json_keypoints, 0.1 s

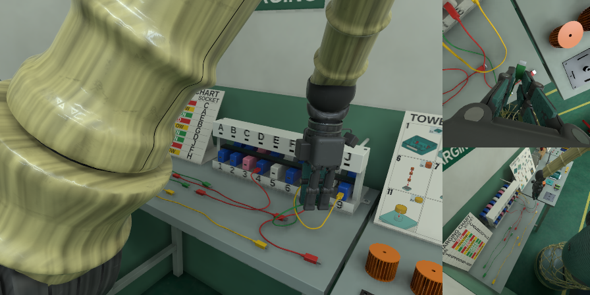R 546 -396 117, 0 0 -100, -85 -52 0, 15. Base. Camera -48 -472 435, 84 42 -34, 46 -89 2
{"arm": {"points": [546.1, -396.0, 236.8, 560.4, -386.8, 116.8, 530.6, -405.1, 116.9]}, "base": [0.0, 0.0, 0.000]}

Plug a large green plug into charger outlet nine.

{"arm": {"points": [580.7, -407.0, 254.5, 590.2, -396.3, 134.5, 571.4, -417.5, 134.4]}}
